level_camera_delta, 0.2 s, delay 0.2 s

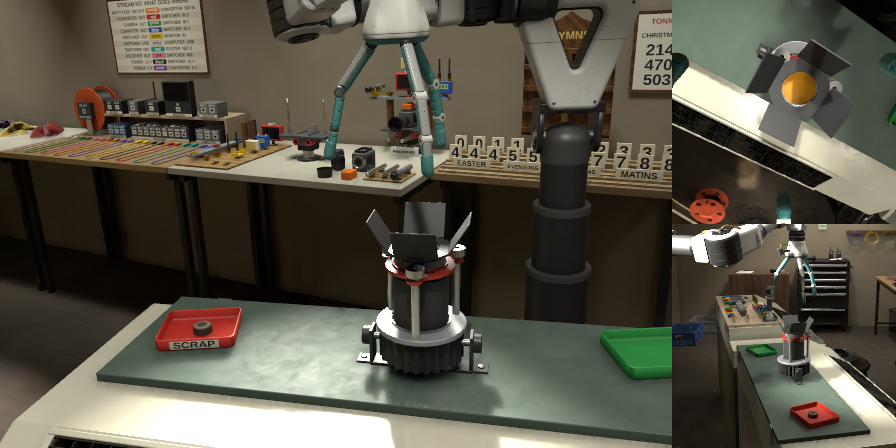R 75 184 836, 0 100 0, 97 0 -25, 175, tips 0 -96 200, 84 48 199, -84 48 200. Base. Camera 1364, -2 32 95, 100 5 0

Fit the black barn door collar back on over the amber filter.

done
